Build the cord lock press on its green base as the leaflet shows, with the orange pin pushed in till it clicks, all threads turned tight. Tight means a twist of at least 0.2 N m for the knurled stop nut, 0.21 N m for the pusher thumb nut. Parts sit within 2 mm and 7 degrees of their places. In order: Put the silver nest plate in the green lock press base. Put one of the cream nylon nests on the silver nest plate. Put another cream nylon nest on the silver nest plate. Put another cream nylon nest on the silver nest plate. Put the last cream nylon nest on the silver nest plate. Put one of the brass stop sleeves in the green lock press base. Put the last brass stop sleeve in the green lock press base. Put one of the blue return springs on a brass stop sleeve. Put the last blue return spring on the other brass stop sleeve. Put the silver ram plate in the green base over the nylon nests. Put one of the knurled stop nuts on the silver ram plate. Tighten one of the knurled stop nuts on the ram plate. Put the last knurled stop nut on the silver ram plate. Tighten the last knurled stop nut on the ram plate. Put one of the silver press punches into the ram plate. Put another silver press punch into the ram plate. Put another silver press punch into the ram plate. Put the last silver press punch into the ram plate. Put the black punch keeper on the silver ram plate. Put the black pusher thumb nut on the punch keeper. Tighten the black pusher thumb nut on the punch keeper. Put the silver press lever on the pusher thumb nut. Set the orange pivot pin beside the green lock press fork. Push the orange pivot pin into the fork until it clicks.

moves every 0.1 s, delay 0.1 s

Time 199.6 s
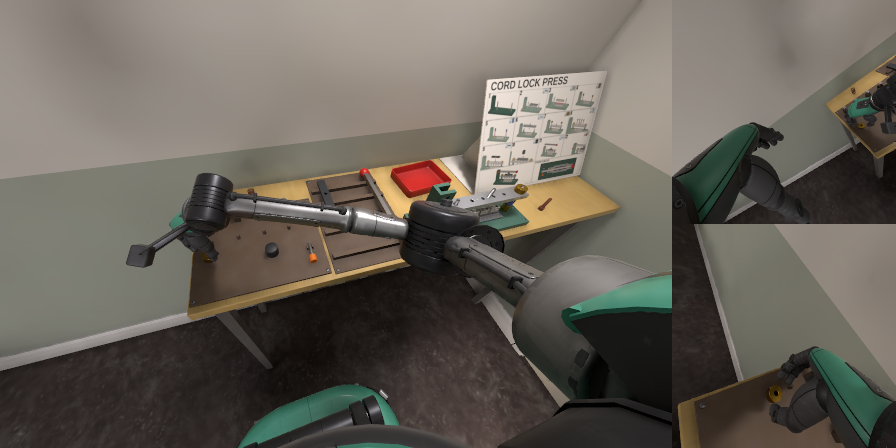C551 R437609319500600500418500557036t514521624i524572626m506572625r490540566l479539560e542569301 L395525270500600501529501404096t515512623i521394624m504394625r487393622l472396602e381524179 E482542

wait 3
R499504501
R499508502501499500500
R499510502
R500509501
R500507500
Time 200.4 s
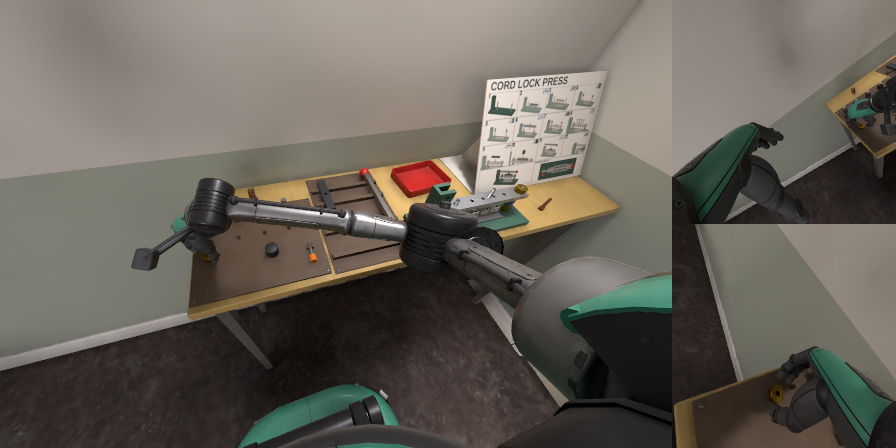C551 R437612319500600500418500557036t514521624i524572626m506572625r490540566l479539560e542570301 L395525270500600501529501404096t515512623i521394624m504394625r487393622l472396602e381524179 E482542

R500504500
R500502500
hold
hold
hold
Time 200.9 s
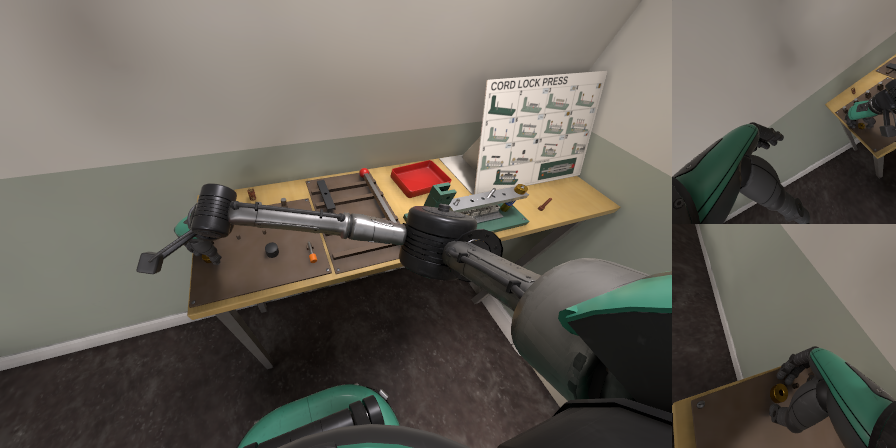C551 R436614319500600500418499557036t514521624i524572626m506572625r490540566l479539560e542570300 L395525270500600501529501404096t515512623i521394624m504394625r487393622l472396602e381524179 E482542

Rt501505500i500494500m500495500
hold
Ri500494500m500495500
Rt500504500i500493500m500495500
Ri500494500m500495500
Rt500504500i500493499m500495500
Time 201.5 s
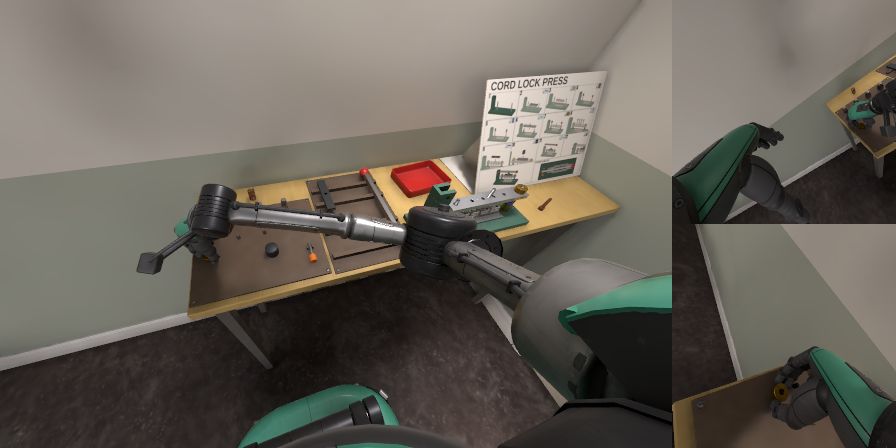C551 R436614319500600500418499557022t515527624i524563626m506565625r490540566l479539560e542570300 L395525270500600501529501404096t515512623i521394624m504394625r487393622l472396602e381524179 E482542

Rt500499500i499499499m500495500
Rt500502499i499497499m500500499
Rt501509498i499494499m500498499r500501499l500500499
Rt501516496i499492498m500496498r500500497l500500497
R501494500t501514497l501500497
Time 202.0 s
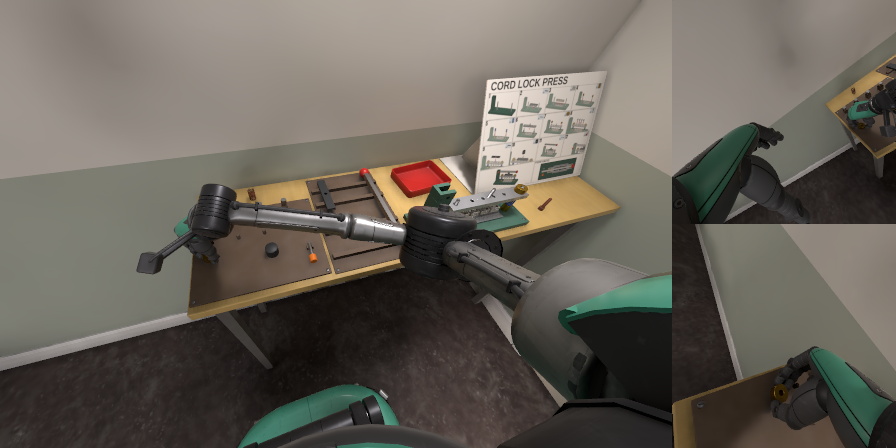C551 R436614319500600501418499557020t515527624i524561626m506562625r490540565l479539559e542570300 L395525270500600501529501404096t515512623i521394624m504394625r487393622l472396602e381524179 E482542

R501485500i498492498m500495498r500500497
R510478503t502513497m500494498r500500497l501501497
R526476507500501500500t502514496i498491497r500500497
R541479511500502500500t502515496r500500497l500500498e538493509
R550483513499502500500t502517495i499490496m500493497r500500497l500500498e546492506
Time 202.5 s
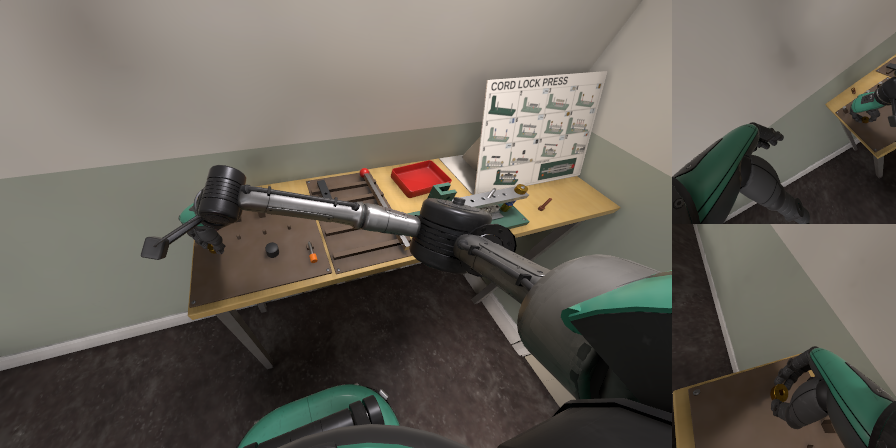C551 R444606321500600501418499558018t515528624i524561626m506562625r491540561l479540554e547568302 L395525270500600501529501404096t515512623i521394624m504394625r487393622l472396602e381524179 E482542

R553485514499502500500t502518495l500500498e549492502
R554486514499502500500i498490497r499501498l500501498e550491499
R553486513499502499500
R553485514500502499500r500501499l500501499
R554485514500502500500
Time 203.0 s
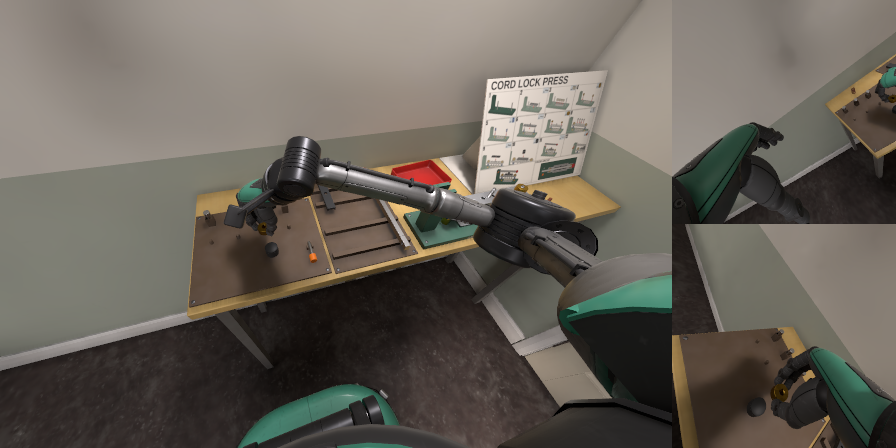C551 R471598328499600500420499561018t515528624i524561626m506562625r490541557l479541552e572564302 L395525270500600501529501404096t515512623i521394624m504394625r487393622l472396602e381524179 E482542

R554486514499502500500r500501499l500501499
R554486514499502499500
R554485514499502499500
R553486514499502500500r500502499
R553486514500502500500e540472476
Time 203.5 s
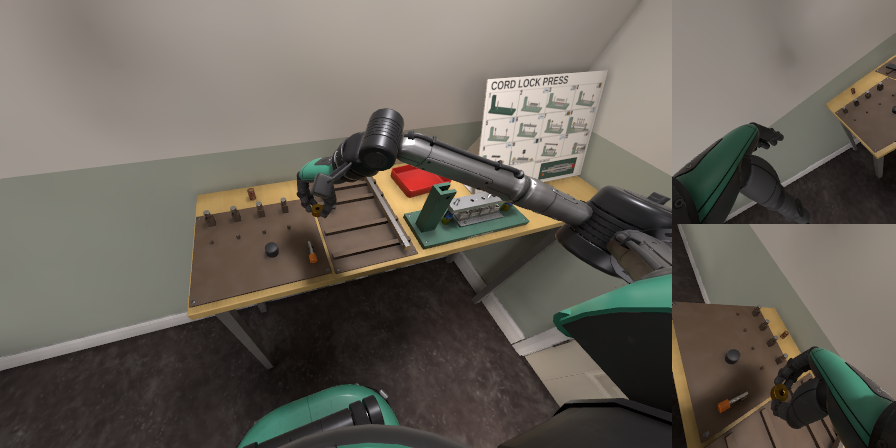C551 R499590335499600500423499564018t515528624i524561626m506562625r490542556l478542551e596556294 L395524270500600501529501404096t515512623i521394624m504394625r487393622l472396602e381524179 E482542

R554485513500502499500
R554485512500502499500
R554486510499502500500
R554486509499502500500
R554485509500502500500
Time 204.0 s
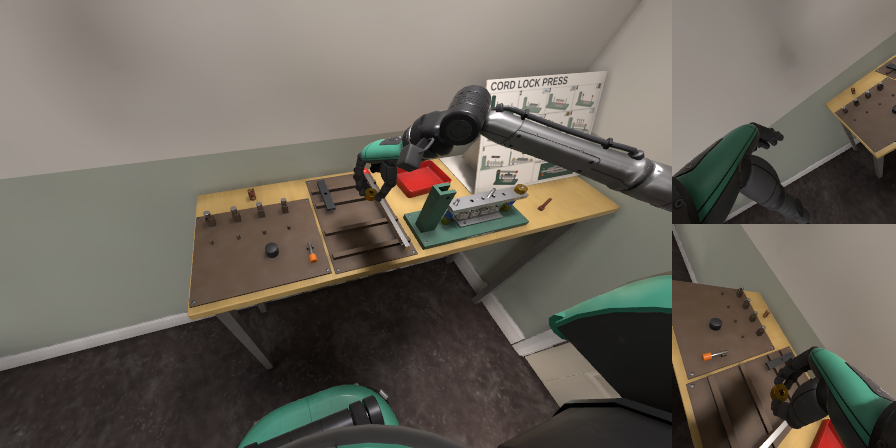C551 R527583341499600500425500566018t515528624i524561626m506562625r490543556l478542551e614541279 L395525270500600501529501404096t515512623i521394624m504394625r487393622l472396602e381524179 E482542

R554485509500502500500
R555487508500502500500
R555489508500503499500
R555493508499503499500
R555496508499502500500
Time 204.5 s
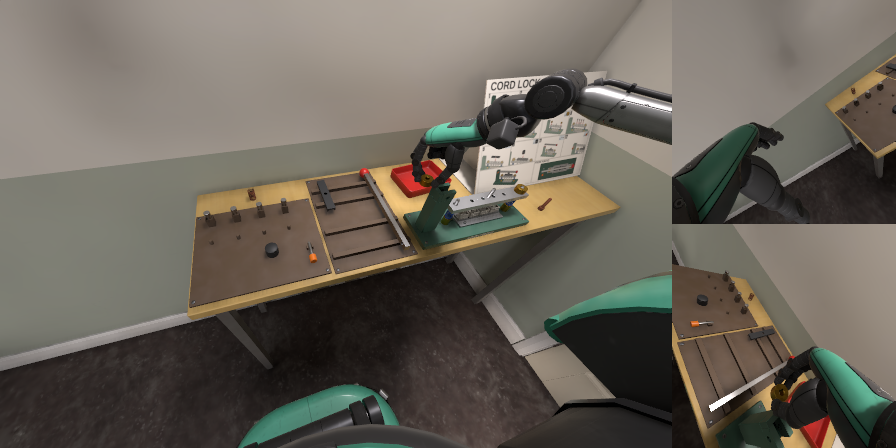C551 R555577345500600501428500570018t515528624i524561626m506562625r490543556l478542551e623525262 L395525270500600501529501404096t515512623i521394624m504394625r487393622l472396602e381524179 E482542

R552503508500502500500e503490483
R546511507
R532520504
R515525502
R503524500
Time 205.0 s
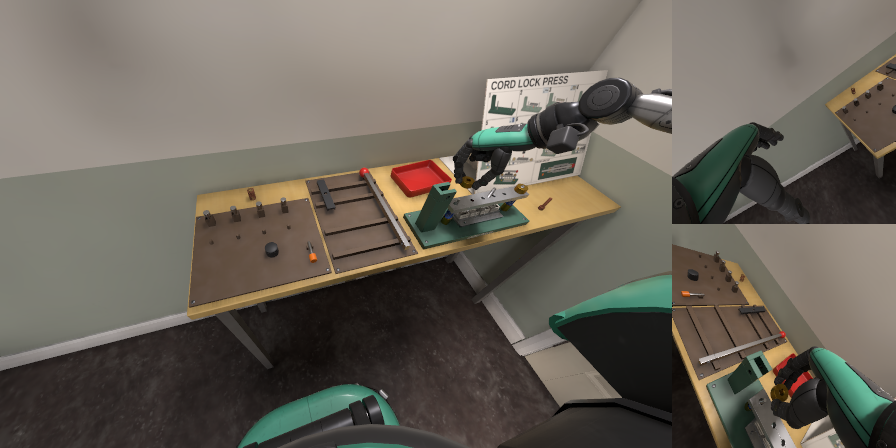C551 R578582347500600500430500571018t515528624i524561626m506562625r490543556l478542551e625519254 L395524270500600501529501404096t515512623i521394624m504394625r487393622l472396602e380524179 E482542

R499517500
R499509500500501500500
hold
hold
Rt503518495
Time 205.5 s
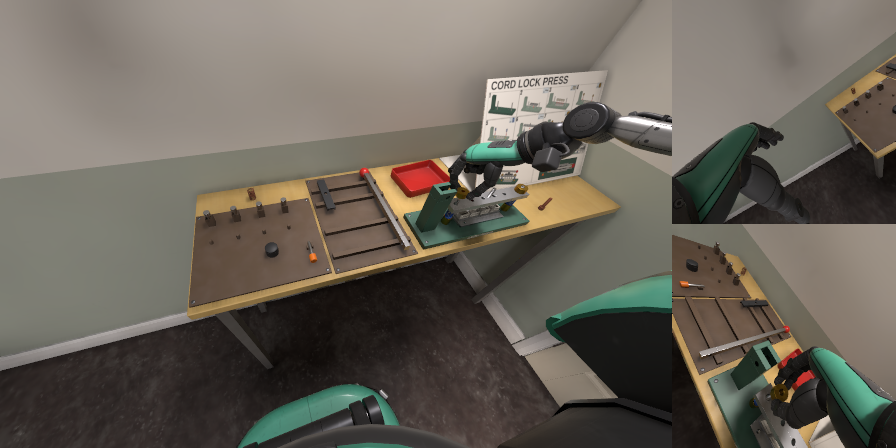C551 R578588347500600500430500572018t515528624i524561626m506562625r490543556l478542551e624520255 L395524270500600501529501404096t515512623i521394624m504394625r487393622l472396602e380524179 E482542

R500500500
hold
hold
hold
R500500499
R500503499
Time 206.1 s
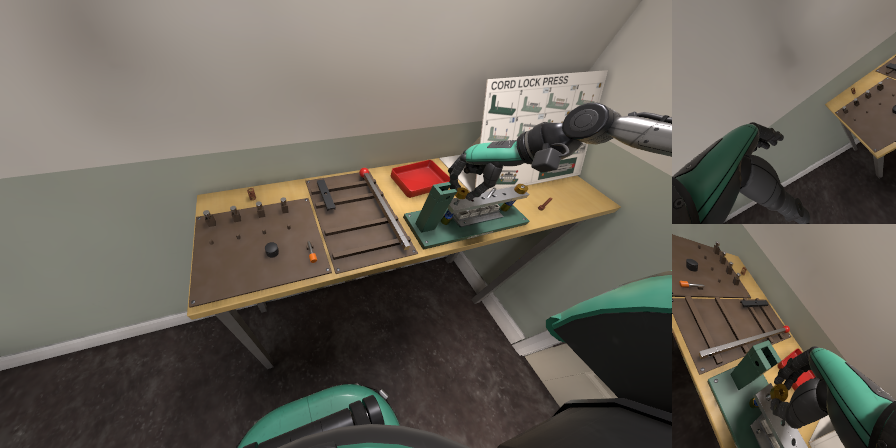C551 R578589347500600500430500572018t516528624i524561626m506562625r490543556l478542551e624520255 L395524270500600501529501404096t515512623i521394624m504394625r487393622l472396602e380524179 E482542

R500505499
R500505499499500500500
R500503499
R500502499
R500502500
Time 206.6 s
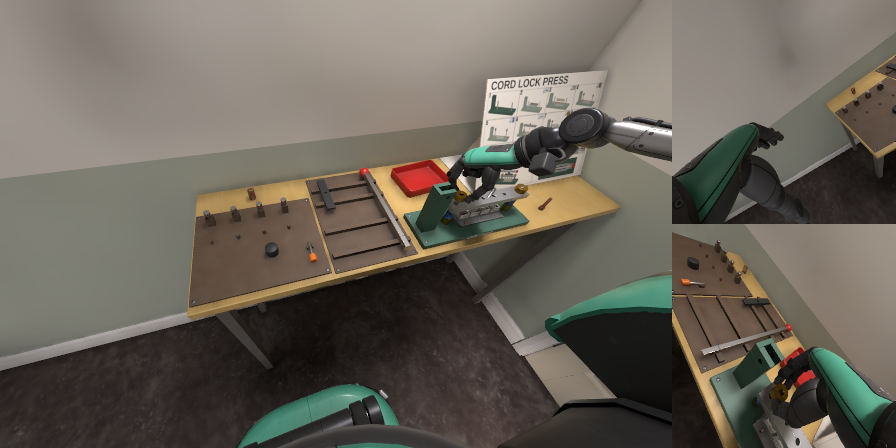C551 R578591347500600499430500572018t516528624i524561626m506562625r490543556l478542551e624520256 L395524270500600501529501404096t515512623i521394624m504394625r487393622l472396602e380524179 E482542

R500502500
R500502500
R500503500
R500503500
R500503500
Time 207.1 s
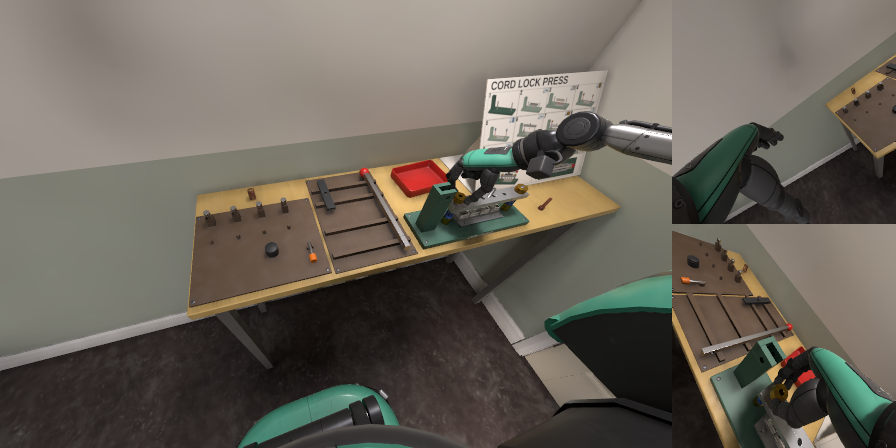C551 R578592347500600499430501572018t516528624i524561626m506562625r490543556l478542551e624521256 L395524270500600501529501404096t515512623i521394624m504394625r487393622l472396602e380524179 E482542

R500504500
hold
R500501500
hold
Rt500518494
hold
R500499500500504499500
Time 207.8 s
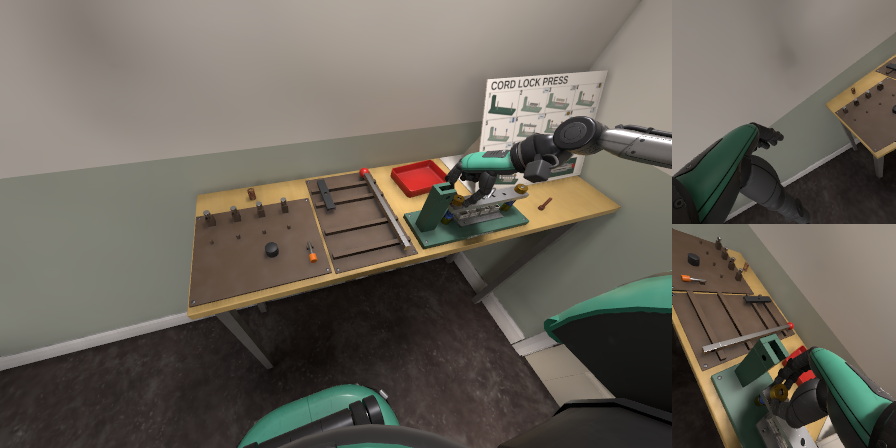C551 R578594347500600499430500572018t516528624i524561626m506562625r490543556l478542551e624521257 L395524270500600501529501404096t515512623i521394624m504394625r487393622l472396602e380524179 E482542

R500499500500511499500
R500500500500516500500
R500500500500518500500
R500499501500518500500
R500500501500518500500
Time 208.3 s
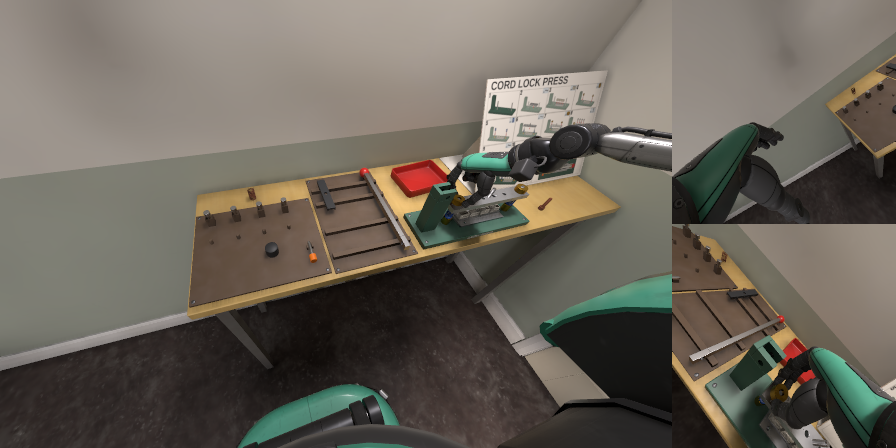C551 R578594347500600499446501584018t514528624i524561626m506562625r490543556l478542551e624518255 L395524270500600501529501404096t515512623i521394624m504394625r487393622l472396602e381524179 E482542

R501500500500518499500t503518495
R501499500500519499500
R501500500500519500500
R500500500500518500500
R500500500500518500500
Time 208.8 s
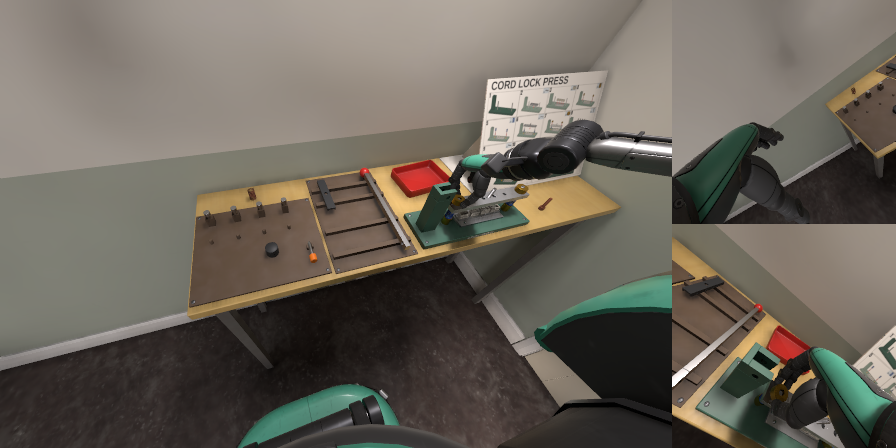C551 R578594347500600499476501597018t515528624i524561626m506562625r490543556l478542551e624516254 L395525270500600501529501404096t515512623i521394624m504394625r487393622l472396602e381524179 E482542

R501500500500518500500
R501500500500514500500
hold
hold
Rt503517495i498491497
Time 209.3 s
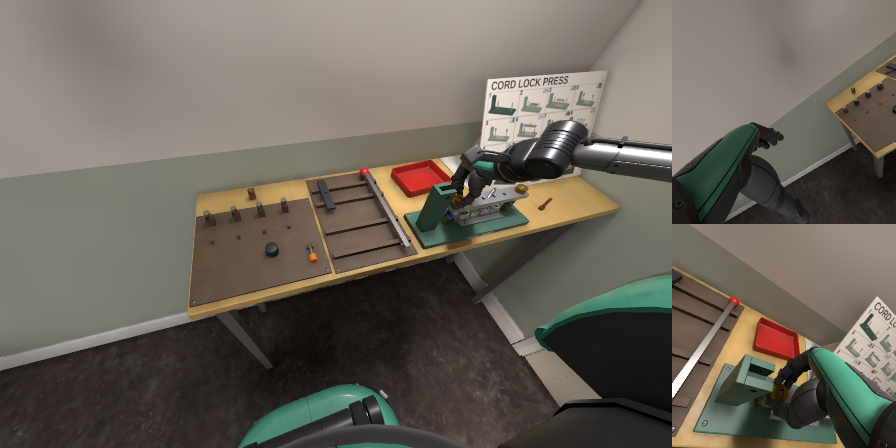C551 R578594347500600499501501600018t515528624i524561626m506562625r490543556l478542551e624517256 L395525270500600501529501404096t515512623i521394624m504394625r487393622l472396602e381524179 E482542

R500500500500500500500t501508498i499496499m500497499
Rt499500500i500501500m500501500
Rt500499500
Rt500499500i500501500m500502500
Rt500498500i500502500m500502500
Rt500497500i500503500m500503500
Rt500494500i499510499m500507500r500499502l500499501
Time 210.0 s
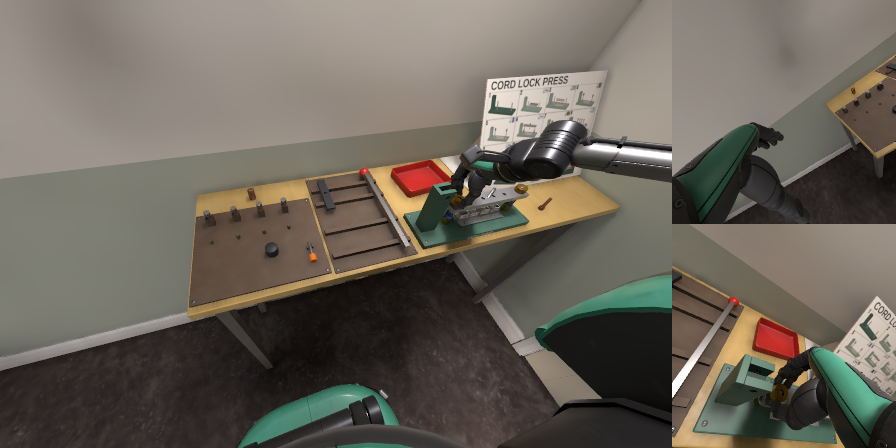C551 R578594347500600499501501600023t515525624i525563626m506564625r490543556l478542551e624518256 L395524270500600501529501404096t515512623i521394624m504394625r487393622l472396602e380524179 E482542

Rt500496500i499508499r500498506l500498505
Rt500499500r500498504l500499504
Ri500501500r500497504l501499506
R500499500500497500500r500498504
R500500500500493500500l501499503
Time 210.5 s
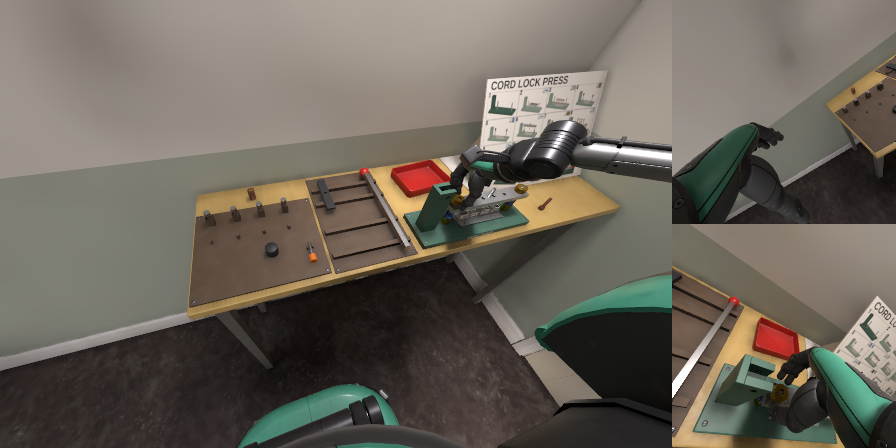C551 R578594347500600499501501600035t514521624i524572625m506571625r490540561l478540556e624518256 L395524270500600501529501404096t515512623i521394624m504394625r487393622l472396602e380524179 E482542

R501500501500490500500l500500502
R501500501501488500500r500501502l500500501
R501500501501488500500
R500500500500489500500
R499500500500491500500
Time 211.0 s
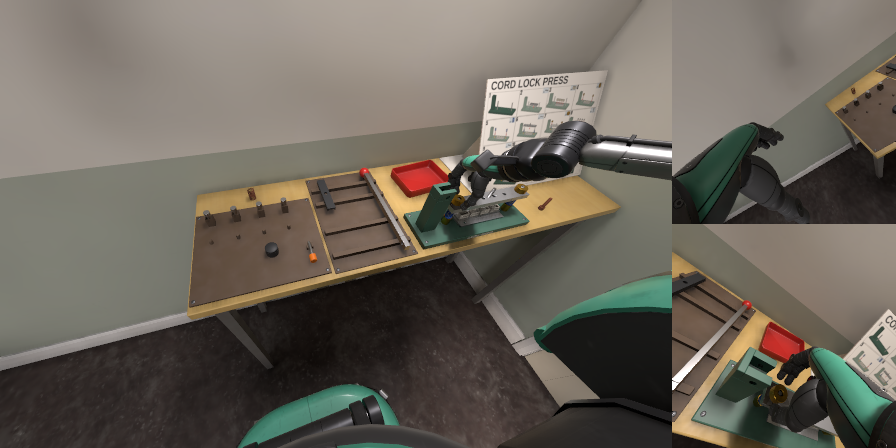C551 R578594347500600500483500599035t515522624i524572625m506571625r491540565l479539559e624516255 L395524270500600501529501404096t515512623i521394624m504394625r487393622l472396602e380524179 E482542

R500500500500494500500
R500500500500497500500
hold
R500500500500499500500
hold
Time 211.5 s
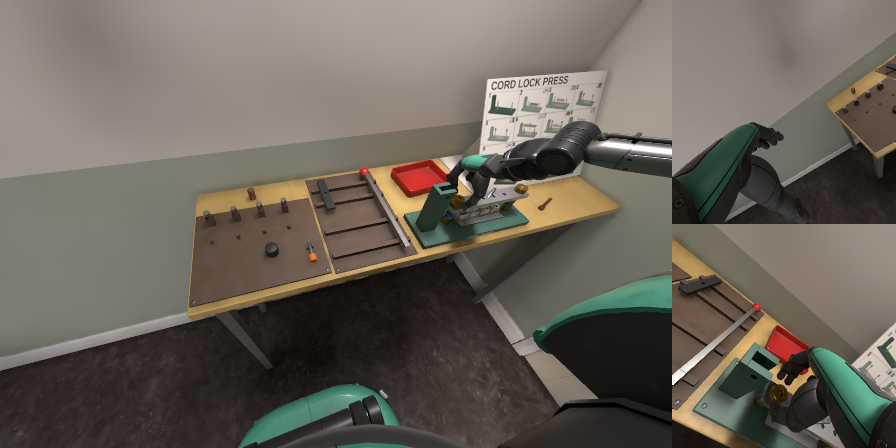C551 R578594347500600500474500596035t515522624i524572625m506571625r491540566l479539559e624516255 L395524270500600501529501404096t515512623i521394624m504394625r487393622l472396602e380524179 E482542

hold
R498499500
R492499503
R485499508500500501500
R486499513
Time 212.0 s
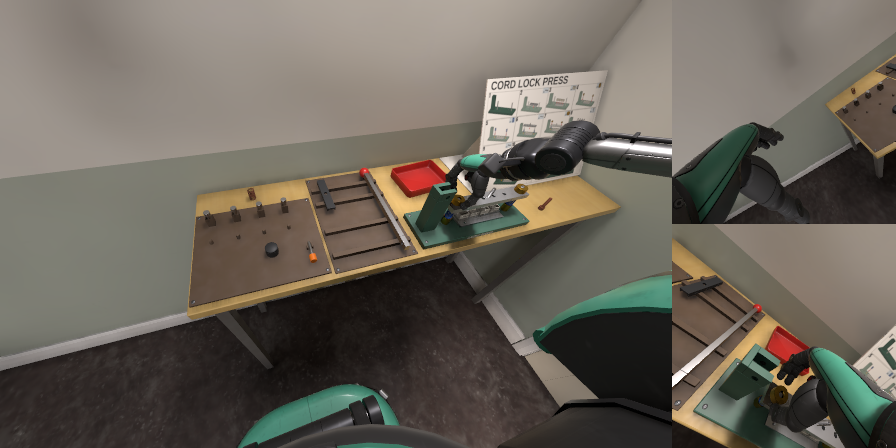C551 R576594348500600500473500596035t514522624i524572625m506571625r491540566l479539559e624517256 L395524270500600501529501404096t515512623i521394624m504394625r487393622l472396602e380524179 E482542

R492498516t501503500
R499498517t500506499
R505499516t498508499
R511499512t496508499
R516500507t493506499
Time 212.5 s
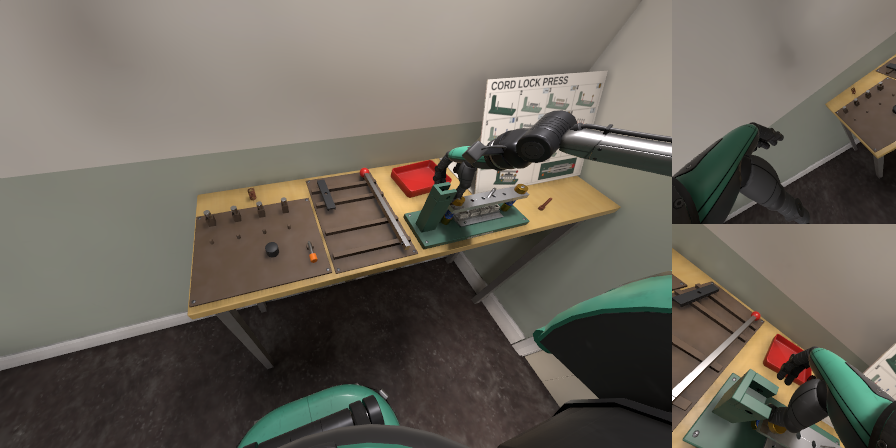C551 R573593355499600500473500596036t521520625i524572625m506571625r491540566l479539559e624523262 L395525270500600501529501404096t515512623i521394624m504394625r487393622l472396602e381524179 E482542

R517501500t492502499
R515502493t493498500
R510502487t494495501
R504502484t497493501
R497501485t500491502
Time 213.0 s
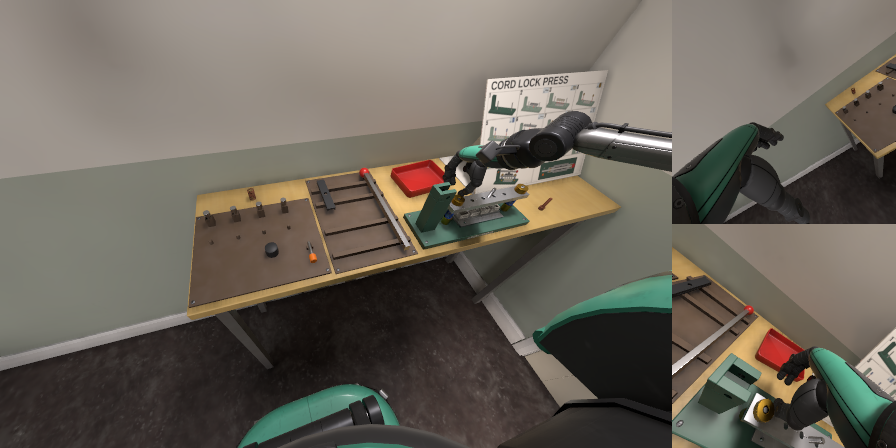C552 R579594354500600500473500596026t511530623i524572625m506571625r491540566l479539559e624520259 L395524270500600501529501404096t515512623i521394624m504394625r487393622l472396602e380524179 E482542

R491501488t503490502
R487501493t506491502
R484500499t509496501
R486499506t510500500
R489498512t510506500
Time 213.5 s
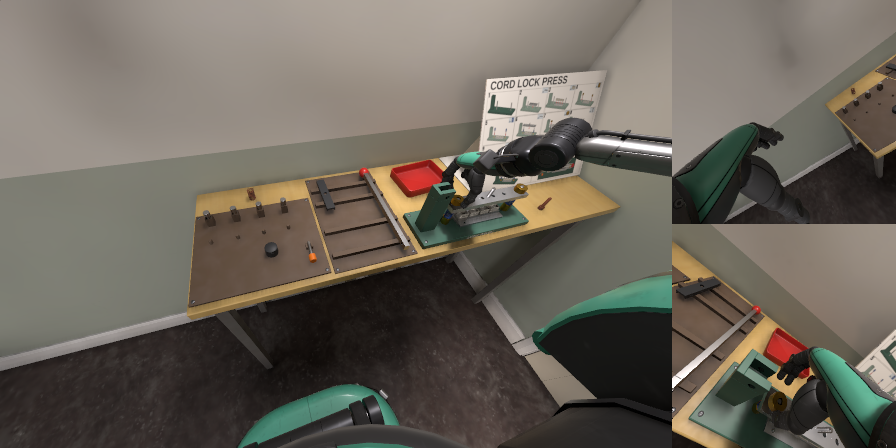C551 R575594350500600500473500596042t509514625i524572625m506571625r491540566l479539559e624519258 L395524270500600501529501404096t515512623i521394624m504394625r487393622l472396602e380524179 E482542

R496498515t507509499
R503498515t502512499
R510499512t498510499
R514499507t496507499
R516500500t494505500
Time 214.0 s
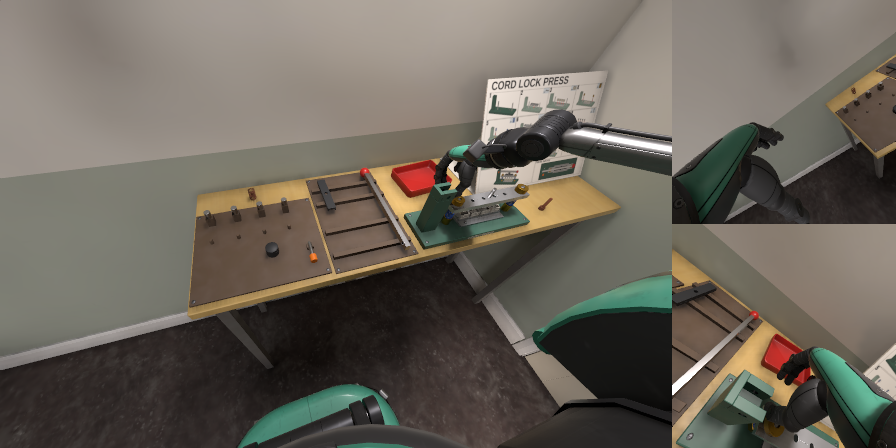C551 R574594356499600500473500596035t524522624i524572625m506571625r491540566l479539559e623524262 L395525270500600501529501404096t515512623i521394624m504394625r487393622l472396602e381524179 E482542

R515501493t492500500
R510502488t492496501
R505502484t492491502
R497503484t496488502
R491503486t500485503e501498495
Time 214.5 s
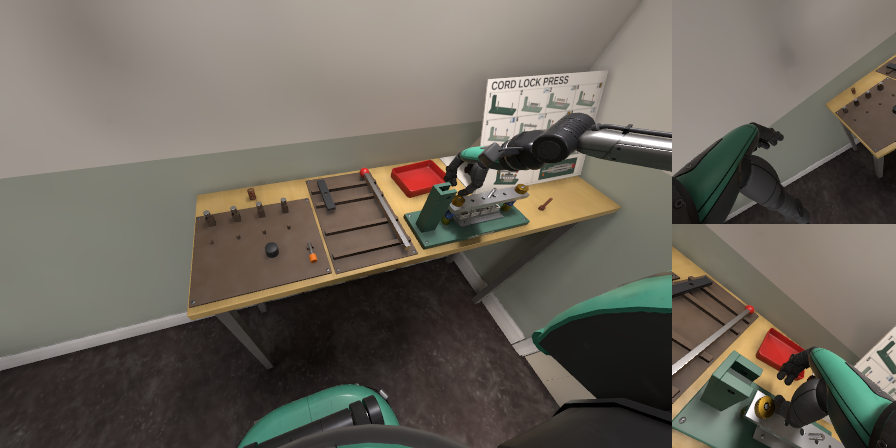C552 R579593353500600500473500596022t512534622i524572625m506571625r491540566l479539559e624519258 L395525270500600501529501404096t515512623i521394624m504394625r487393622l472396602e381524179 E482542

R486502492t505485502
R483500498t509490502
R485499506t511497501
R490499511t509504500
R497498515t505507500
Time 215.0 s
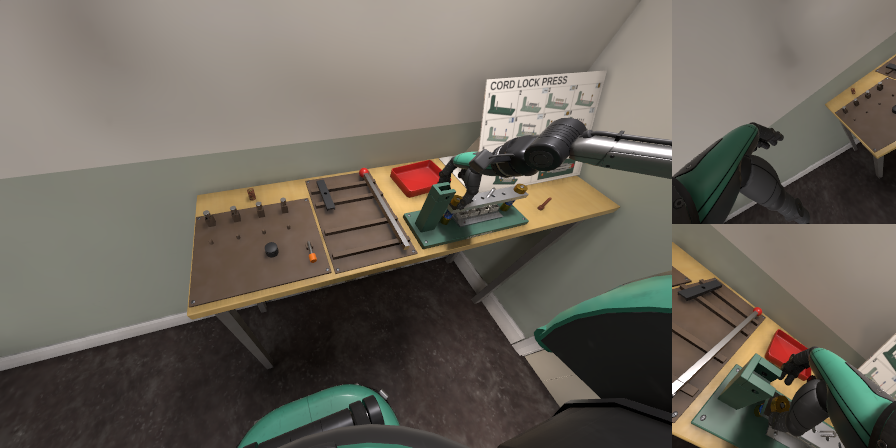C551 R574594351500600500473500596045t514512625i524572625m506571625r491540566l479539559e624520259 L395525270500600501529501404096t515512623i521394624m504394625r487393622l472396602e380524179 E482542

R504499515t501510499
R509499511t498511499
R514499507t495510499
R517500500t493506500
R516502493t491501500
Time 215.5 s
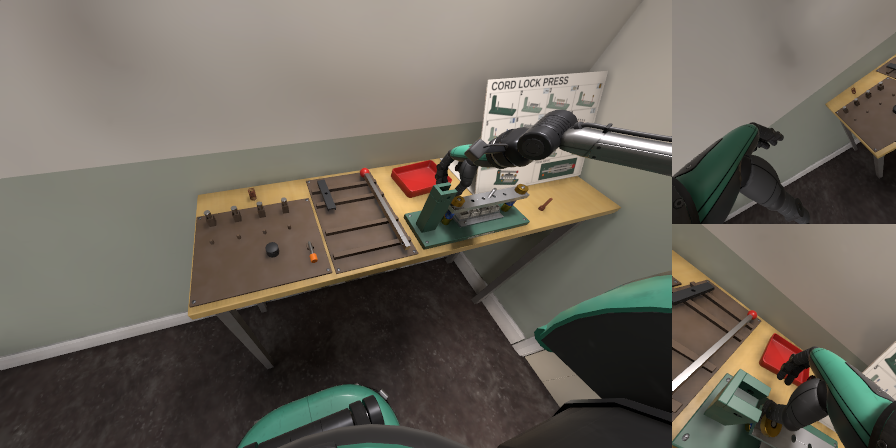C551 R575594357499600500473500596032t524525624i524572625m506571625r491540566l479539559e624524262 L395525270500600501529501404096t515512623i521394624m504394625r487393622l472396602e381524179 E482542

R511502487t490497501
R505503484t491491501
R497503484t494487502
R491502486t499485502
R487502492t504486502
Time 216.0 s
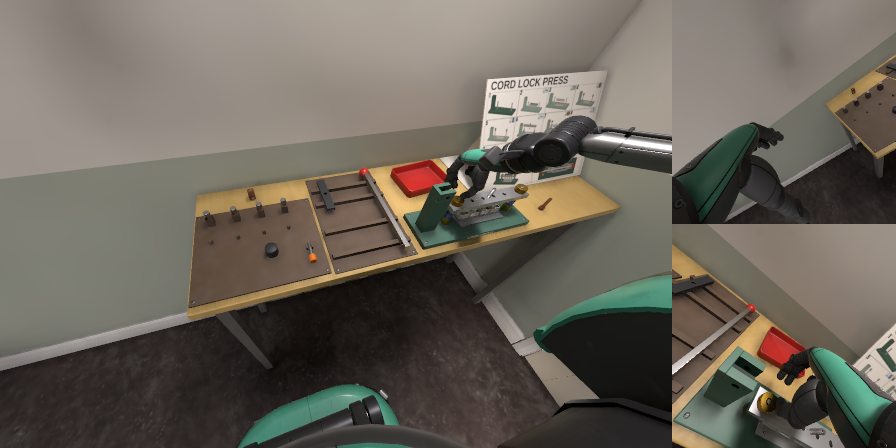C551 R579594352500600500473500596026t508531622i524572625m506571625r491540566l479539559e624519257 L395525270500600501529501404096t515512623i521394624m504394625r487393622l472396602e380524179 E482542

R484500498t508491502
R485500505t510497501
R489499511t511503501
R496499515t509509500
R502499515t505513500
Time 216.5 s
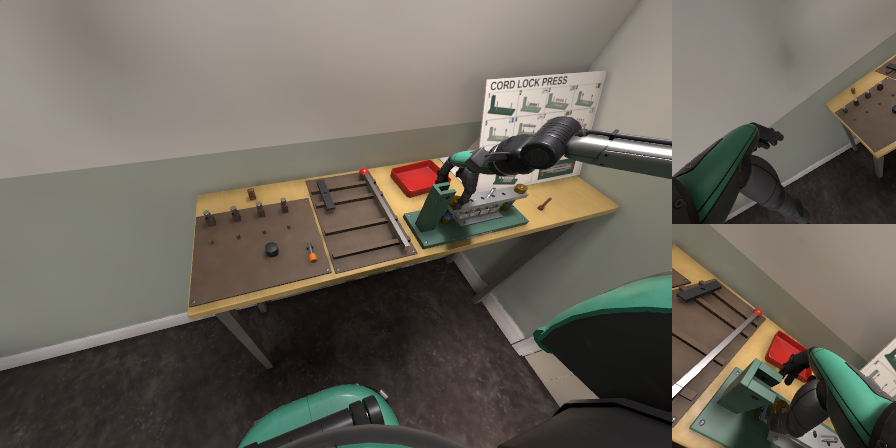C551 R573594352500600500473500596047t515509625i524572625m506571625r491540566l479539559e624522260 L395525270500600501529501404096t515512623i521394624m504394625r487393622l472396602e380524179 E482542

R509499512t499515499
R514499507t496513499
R517500500t494508499
R515502493t492502500
R510502487t492498500
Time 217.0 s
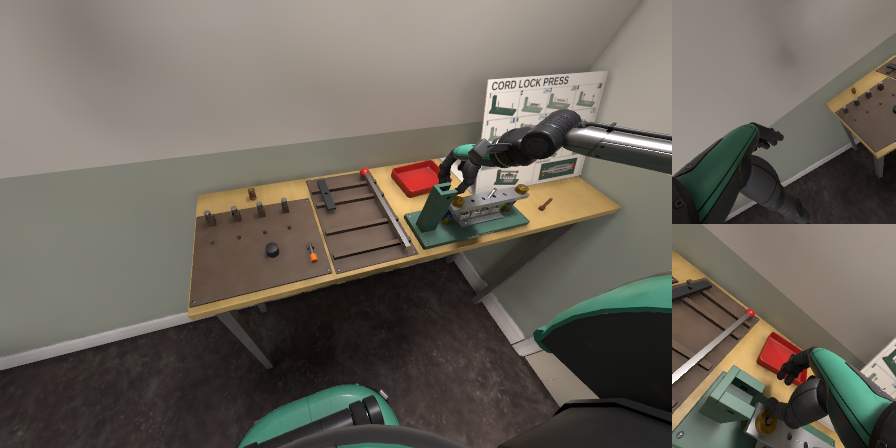C551 R577594356499600500473500596028t521529624i524572625m506571625r491540566l479539559e624523261 L395525270500600501529501404096t515512623i521394624m504394625r487393622l472396602e381524179 E482542

R504503484t492493501
R497503484t495488502
R491503486t499484503
R487502491t504482503
R483501496t508484503
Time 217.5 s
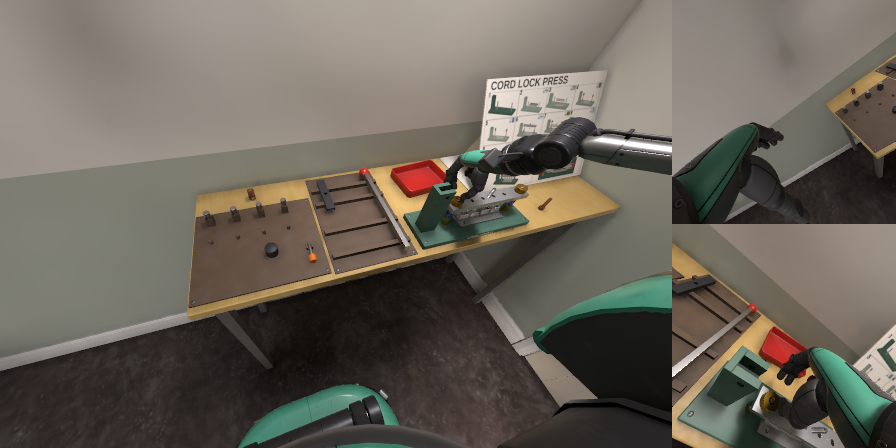C551 R578594351500600501473499596025t505531622i524572625m506571625r491540566l479539559e624518257 L395525270500600501529501404096t515512623i521394624m504394625r487393622l472396602e380524179 E482542

R484499505t512492502
R488499511t512501501
R495499514t510507500
R502499515t506511500
R509499512t501513499
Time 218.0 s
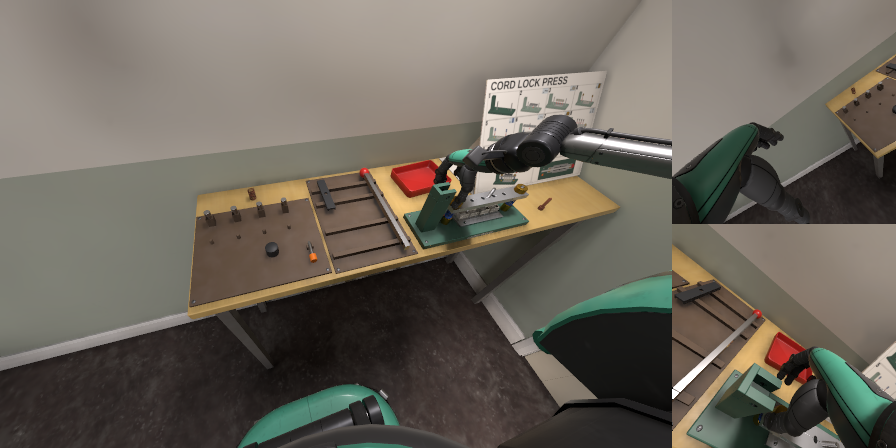C551 R573594353500600500473500596047t519509625i524572625m506571625r491540566l479539559e624523261 L395525270500600501529501404096t515512623i521394624m504394625r487393622l472396602e381524179 E482542

R514499507t497513499
R516500501t495511499
R516500495t491506499
R512501488t490499500
R507502483t488494501
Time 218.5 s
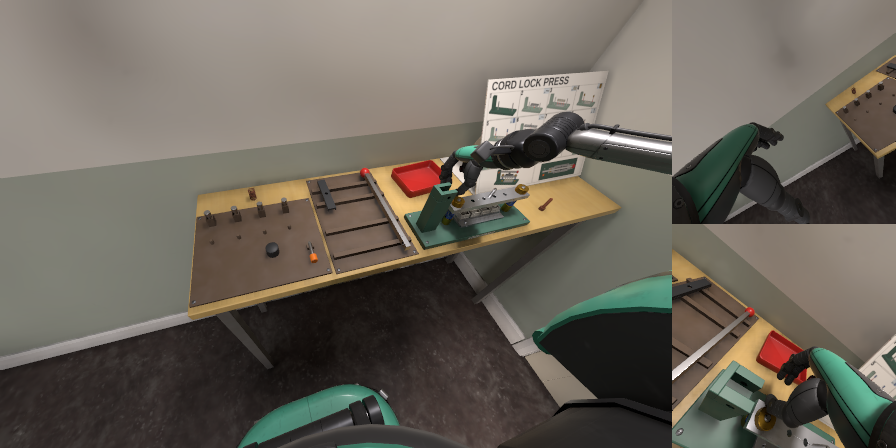C552 R578594356499600500473500596025t525531622i524572625m506571625r491540566l479539559e624522260 L395525270500600501529501404096t515512623i521394624m504394625r487393622l472396602e381524179 E482542

R501502480t486488503
R498500478t486479505
R500499481t488471506
R502498486t490462507
Rt493454508
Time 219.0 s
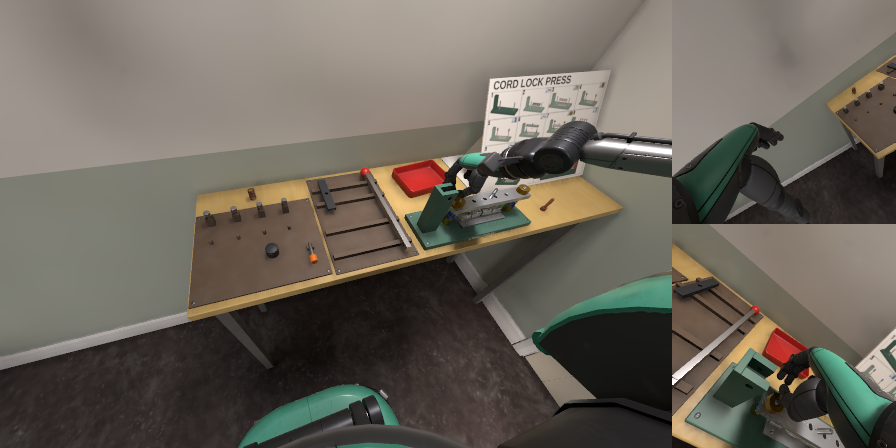C552 R577594349499600501473499596006t514550616i524572625m506571625r491540566l479539559e624516254 L395525270500600500529500404096t515512623i521394624m504394625r487393622l472396602e381523178 E482542

Rt494448507
Rt495442506
Rt496440505
Rt497442505
R506498485t498443504
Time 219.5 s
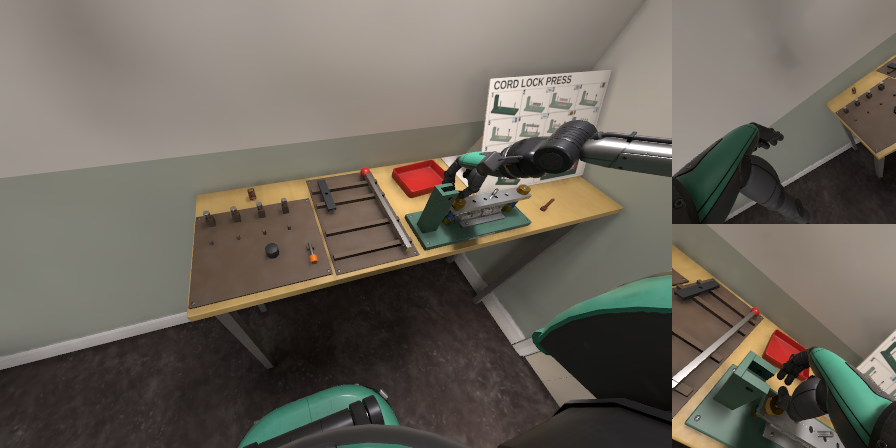C552 R577594349499600501473498596010t514546618i524572625m506571625r491540566l479539559e624516254 L395525270500600500529500404096t515512623i521394624m504394625r487393622l472396602e381523177 E482542

R506494485t499444504
R505490484t499444504
Rt498451502
R502501498t500504500
R500506503t500524502
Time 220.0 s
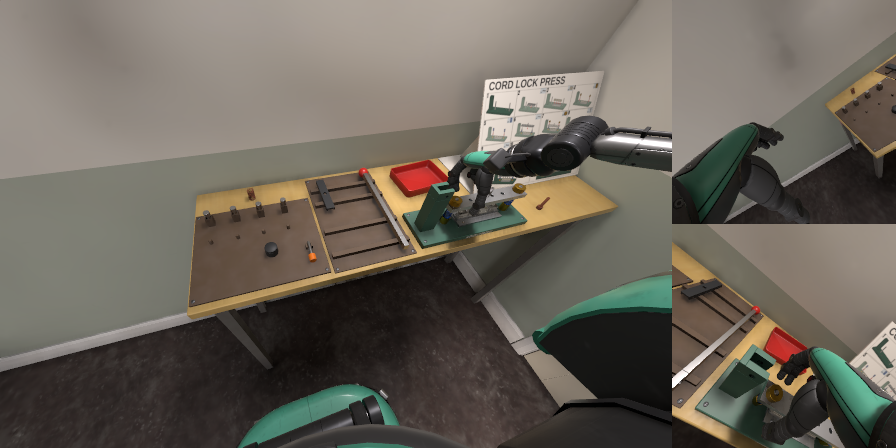C551 R578591347500600500473499596063t515494623i524572625m506571625r491540566l479539559e624514255 L395525270500600501529501404096t515512623i521394624m504394625r487393622l472396602e380524180 E482542

R499508503t500525501
R499505500t501515499
R500502499
hold
Rt500501500
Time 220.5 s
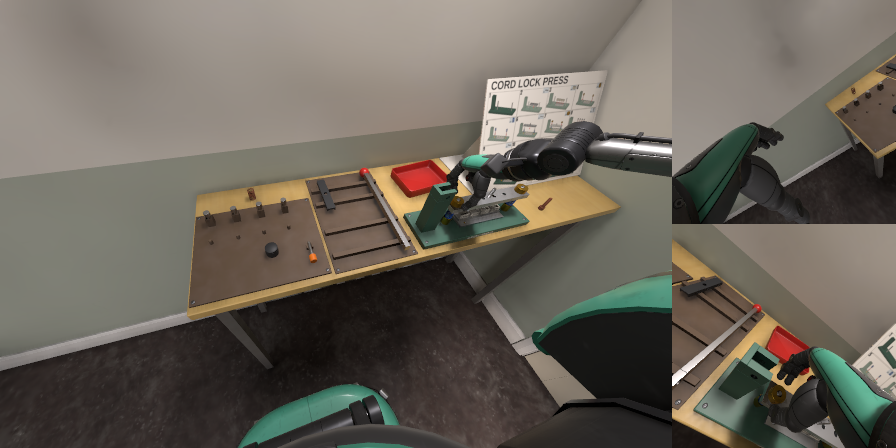C551 R578594347500600500473500596035t515521624i524572625m506571625r491540566l479539559e624515255 L395525270500600501529501404096t515512623i521394624m504394625r487393622l472396602e381524179 E482542

hold
hold
R491500503
R484501507
R484501513
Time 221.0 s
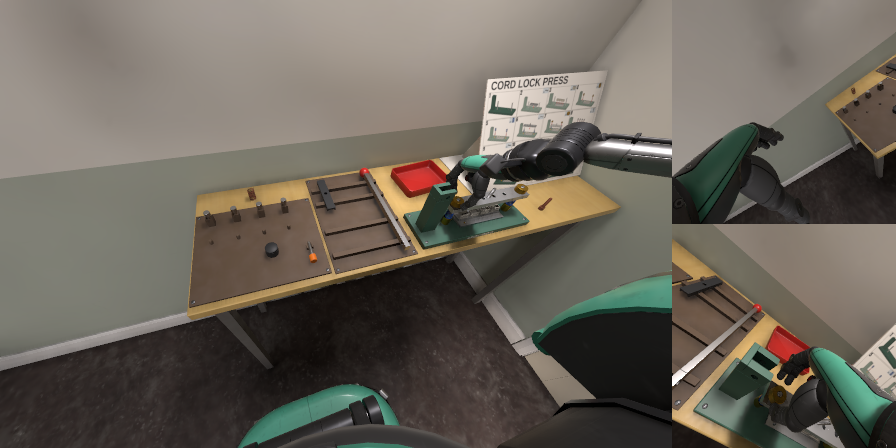C551 R577594348500600500473500596035t515522624i524572625m506571625r491540566l479539559e624516256 L395525270500600501529501404096t515512623i521394624m504394625r487393622l472396602e380524179 E482542

R490500517
R498499519t499503500
R505499518t498504499
R511499513t496504499
R517500507
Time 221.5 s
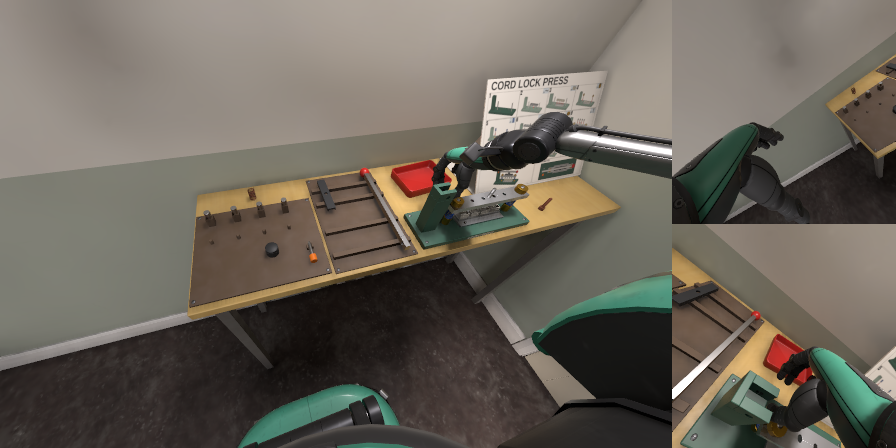C551 R572594356499600500473500596036t520521625i524572625m506571625r491540566l479539559e623524262 L395525270500600501529501404096t515512623i521394624m504394625r487393622l472396602e381524179 E482542

R517501498t495500500
R515501491t498499500
R509500486t499497501
R503501483t501496501
R496501483t502495501e502492489
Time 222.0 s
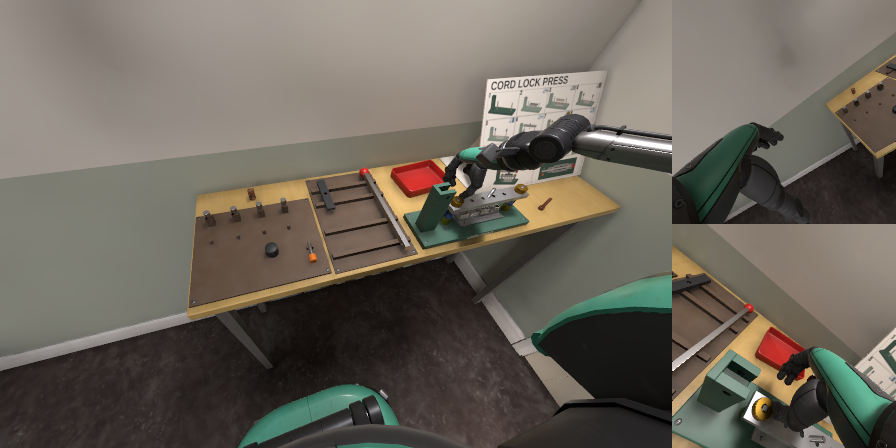C551 R580595354500600500473500596030t512526624i524572625m506571625r491540566l479539559e624520259 L395525270500600501529501404096t515512623i521394624m504394625r487393622l472396602e380524179 E482542

R489500486
R484499494t505497501
R482499501t506500500
R484499509t505503500
R489498515
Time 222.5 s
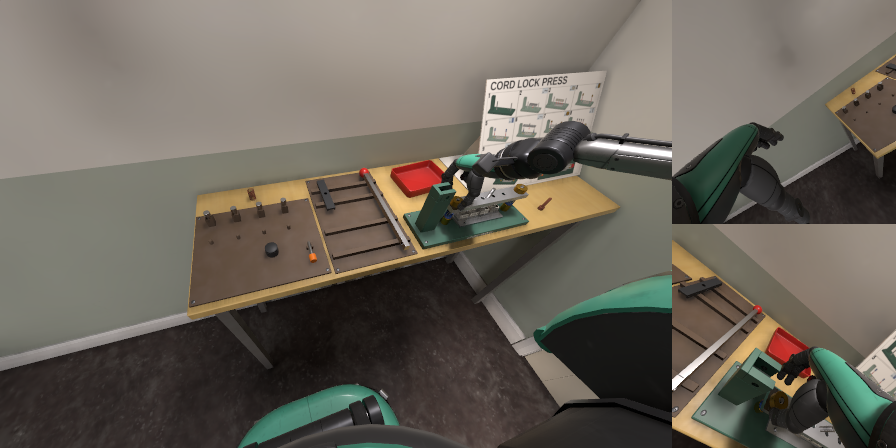C551 R575595350500600500473500596040t514517625i524572625m506571625r491540566l479539559e624519258 L395525270500600501529501404096t515512623i521394624m504394625r487393622l472396602e380524179 E482542

R497498518t501506499
R504499517t499506499
R508499512500493500500t497504499
R510500505500486500500t496502500
R511500498500483500500t496500500
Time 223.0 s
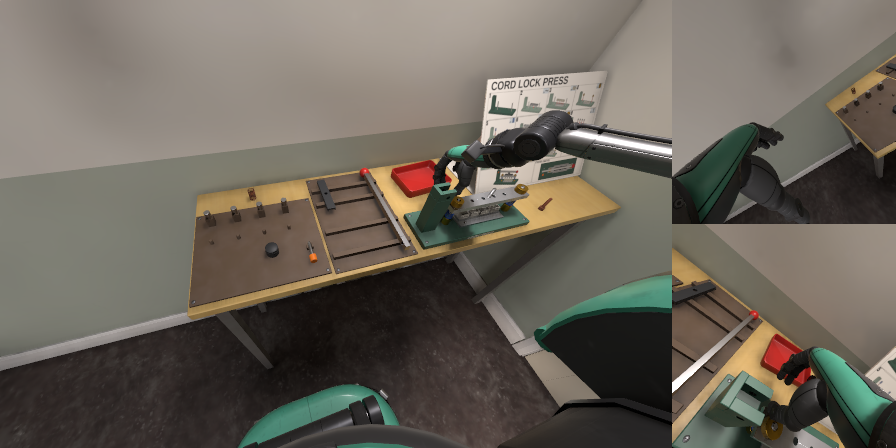C551 R574594357500600499470500595032t518524624i524572625m506571625r491540566l479539559e623525263 L395525270500600501529501404096t515512623i521394624m504394625r487393622l472396602e381524179 E482542

R510501493500483500500
R508501488500482500500t497496501
R505501484501482500500t499494501
R502501479500483500500t501492501
R499500478500484500500t502494501
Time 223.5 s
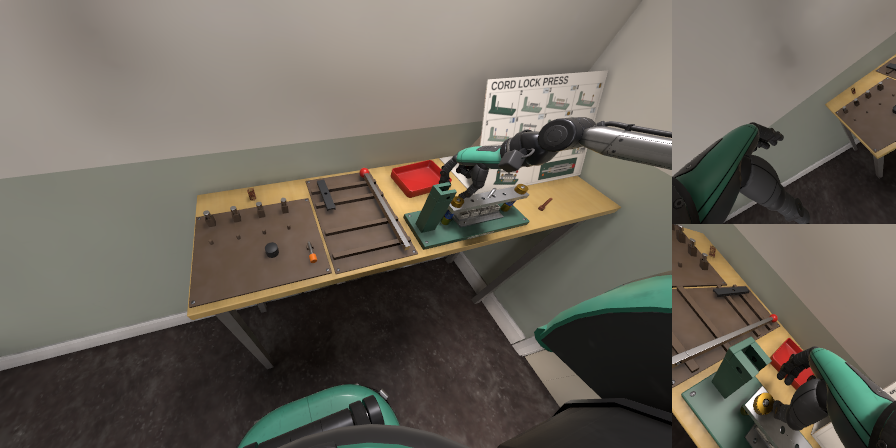C551 R578595353500600500442500581031t512526624i524572625m506571625r491540566l479539559e624522260 L395525270500600501529501404096t515512623i521394624m504394625r487393622l472396602e381524179 E482542

R498500485500489500500t503496501
R500500494t502499500
Rt501502500
hold
hold
